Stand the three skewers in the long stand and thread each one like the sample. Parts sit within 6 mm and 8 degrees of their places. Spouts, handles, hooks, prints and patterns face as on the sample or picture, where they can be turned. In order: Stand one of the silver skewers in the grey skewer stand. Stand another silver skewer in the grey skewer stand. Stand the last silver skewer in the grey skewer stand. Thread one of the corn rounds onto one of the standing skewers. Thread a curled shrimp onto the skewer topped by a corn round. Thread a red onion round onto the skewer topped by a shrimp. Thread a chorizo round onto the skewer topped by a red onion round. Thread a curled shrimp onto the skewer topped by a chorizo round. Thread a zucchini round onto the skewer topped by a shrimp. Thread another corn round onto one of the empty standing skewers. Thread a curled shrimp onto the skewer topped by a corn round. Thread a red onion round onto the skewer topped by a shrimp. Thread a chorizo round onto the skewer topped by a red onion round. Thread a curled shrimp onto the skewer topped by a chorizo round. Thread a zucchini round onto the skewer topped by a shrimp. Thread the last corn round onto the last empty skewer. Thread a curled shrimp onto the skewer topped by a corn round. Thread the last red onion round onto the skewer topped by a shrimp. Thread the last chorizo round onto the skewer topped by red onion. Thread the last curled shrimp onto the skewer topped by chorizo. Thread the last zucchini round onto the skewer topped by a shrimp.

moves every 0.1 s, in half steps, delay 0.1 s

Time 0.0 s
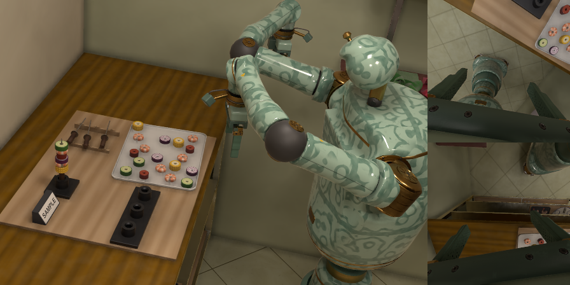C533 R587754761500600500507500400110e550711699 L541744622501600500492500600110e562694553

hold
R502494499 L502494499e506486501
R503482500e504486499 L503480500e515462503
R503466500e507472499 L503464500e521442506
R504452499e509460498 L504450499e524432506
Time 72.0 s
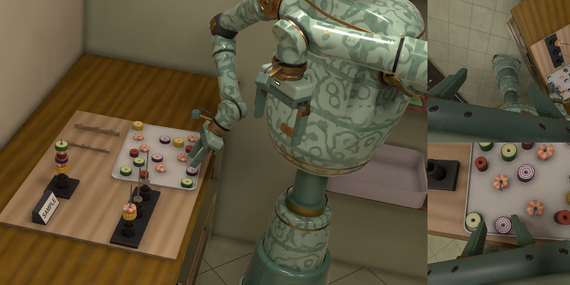C533 R518802683451587493484499599045e535710742 L554681541501600500442500582110e623627522

hold
hold
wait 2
R499498498
hold
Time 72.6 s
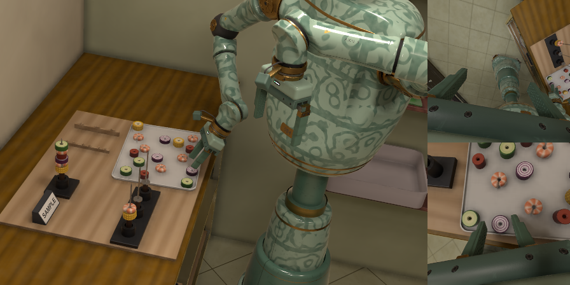C533 R519803684451587493484499599045e535710742 L554681541501600500442500582110e623627522

hold
hold
R500508500
R501516502
R501528502
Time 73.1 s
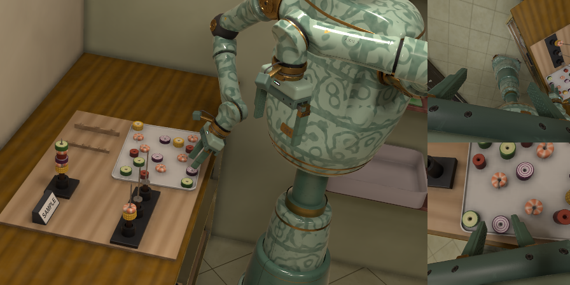C533 R518804683451587493484499599045e535711742 L554681541501600500442500582110e623627522

R500538500
R500532500
R503520500499500498494
R501510502
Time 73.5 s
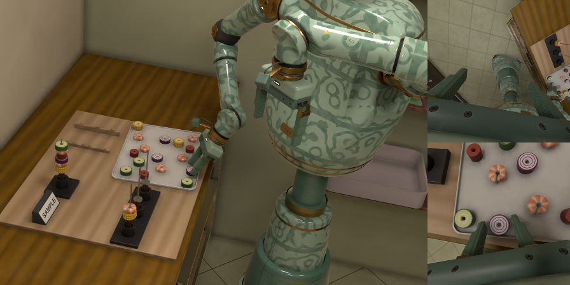C533 R518810684451587493484499599045e537714739 L554681541501600500442500582110e623627522

R500506500500500500494
hold
R500502500500500500494
hold
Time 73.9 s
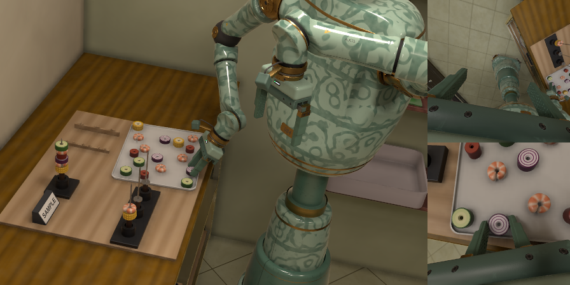C533 R519812684451587493484499599037e537715739 L554681541501600500442500582110e623627522

hold
hold
R500500500500500500494
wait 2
R500484500
R497464497
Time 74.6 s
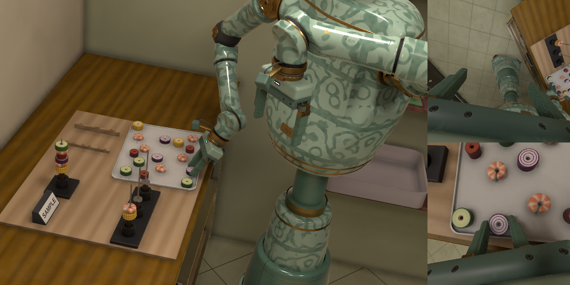C533 R519812684451587493484499599034e537715739 L554681541501600500442500582110e623627522

R489442481500502500500
R478430458
R466428437500504500500
R460434424500506500500
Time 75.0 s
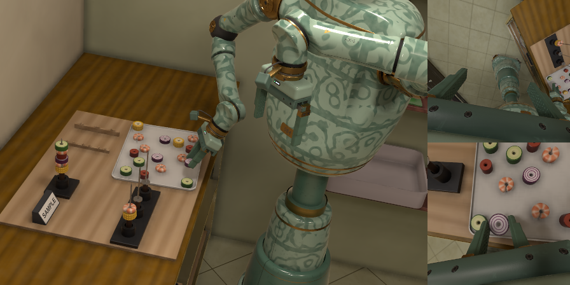C533 R516799678451587493485499599034e535711741 L554681541501600500442500582110e623627522

R458438418500506500500e477524460
R456440419500504500500
R458440421500504500500
R458438421500506500500
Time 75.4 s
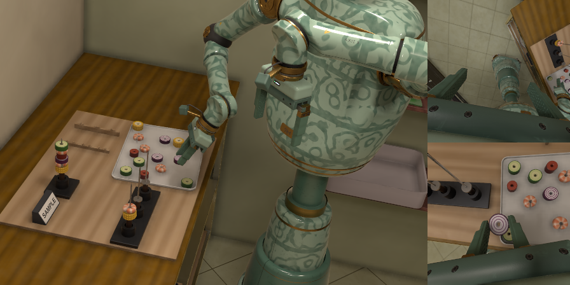C533 R506786661451587495489499599034e530716733 L554681541501600500442500582110e623627522

R458438421500506500500
R456438419500504500500
R456440419498504501500
R456442419498506501500
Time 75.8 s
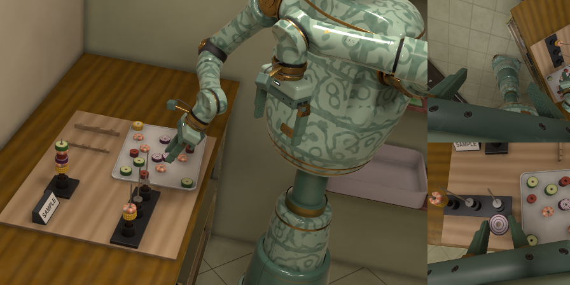C533 R497773644451587497492499600034e527722719 L554681541501600500442500582110e623627522

R457448416500506500500
R454456413501506502500
R450472409500506503500
R450488406498504501500
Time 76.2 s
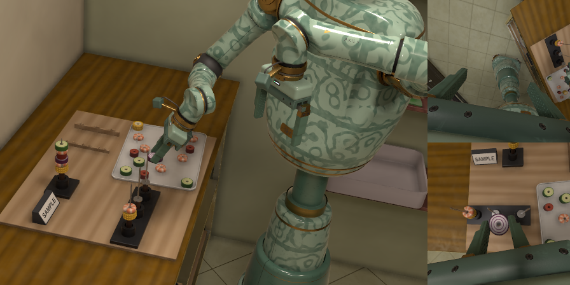C533 R487763626451587500497499600034e523726699 L554681541501600500442500582110e623627522

R450502406498504501500
R454510411498504501500
R464512431498504501500
R476508455
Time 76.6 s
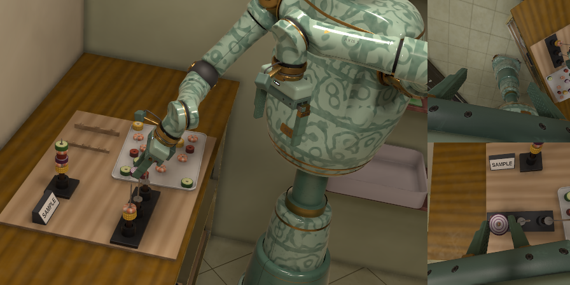C533 R477764606451587501501499600034e519723678 L554681541501600500442500582110e623627522

R488504479
hold
hold
hold
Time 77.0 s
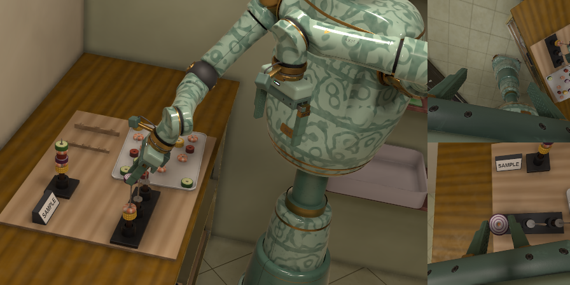C533 R475765602450587501501499600034e518721671 L554681541501600500442500582110e623627522

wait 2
R501500502
hold
R501500502
hold
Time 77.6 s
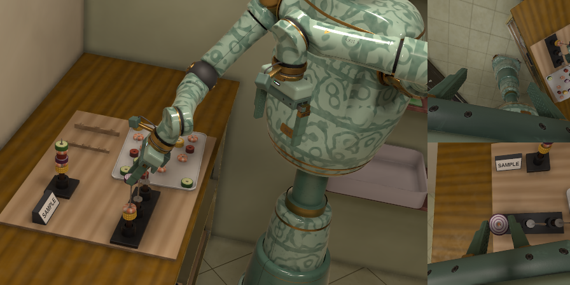C533 R475765602450587501501499600034e518721672 L554681541501600500442500582110e623627522

hold
R503508500
R503516500
R503522500
R501528502
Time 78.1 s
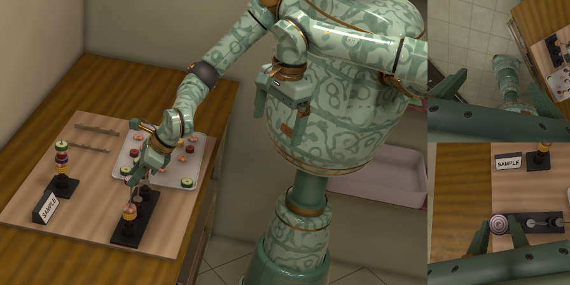C533 R475767602450587501501499600034e518721672 L554681541501600500442500582110e623627522

R503542500
R503558500500500497500
R501572502
R500576503
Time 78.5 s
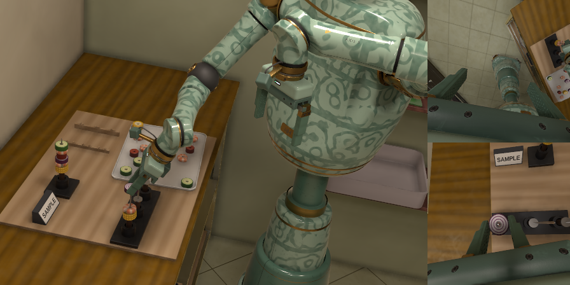C533 R475775602450587501501499600034e519721671 L554681541501600500442500582110e623627522

R501566504
R503550503
R501530502500500500504
hold
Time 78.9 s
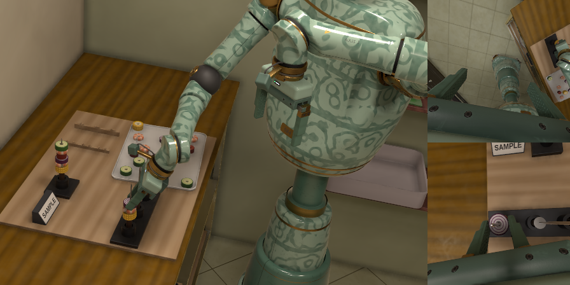C533 R475787602450587501502499600034e521722669 L554681541501600500442500582110e623627522

hold
R500506503500500497500
hold
hold
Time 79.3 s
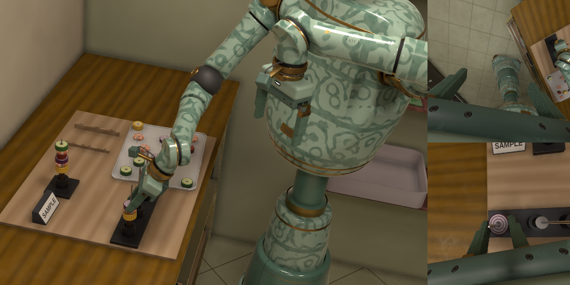C533 R475788602450587501501500600033e521722669 L554681541501600500442500582110e623627522

R501506504502500499504
hold
hold
R500504503
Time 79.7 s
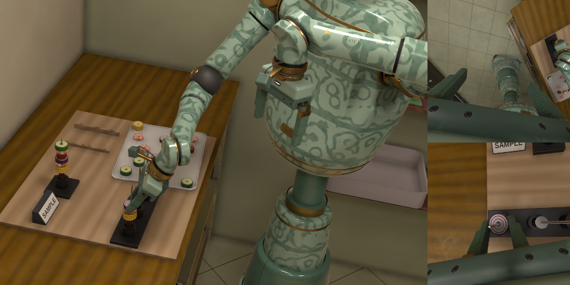C533 R475788602450587501501500600033e521722669 L554681541501600500442500582110e623627522

R500502503502500499515
hold
hold
hold
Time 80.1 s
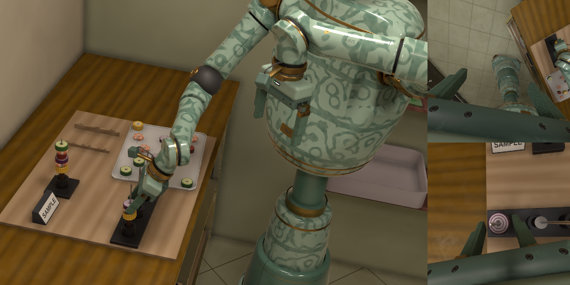C533 R475788603451587501501499600048e521722669 L554681541501600500442500582110e623627522

R501494502
R508482501
R520466502
R537452513500498500500
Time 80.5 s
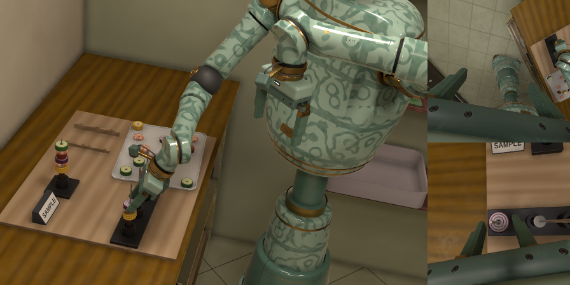C533 R476786603451587501501499600048e521723669 L554681541501600500442500582110e623627522

R550448532500496500500
R548472561500492500500
R543504589500488500494
R533528605500488500500
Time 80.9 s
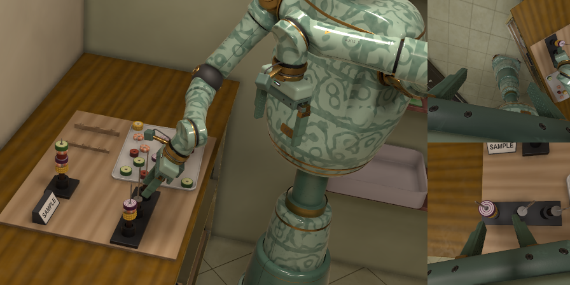C533 R486778611451587499496499600048e523726680 L554681541501600501442500582110e623627522

R524536607500486500500
R521540607502486499496
R519538607502486499500
R507538606500486500500
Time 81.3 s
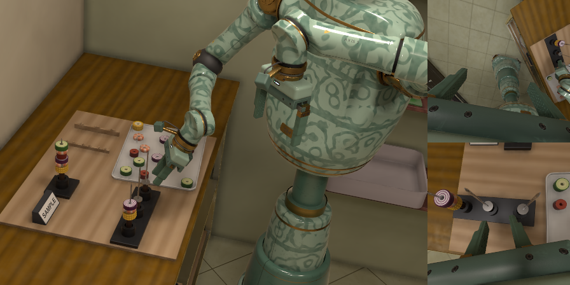C533 R492785634451587494486499599038e523725704 L554681541501600500442500582110e623627522

R493538604500486500500
R475536601500486500500
R461534597500486500500
R456538594500486500500
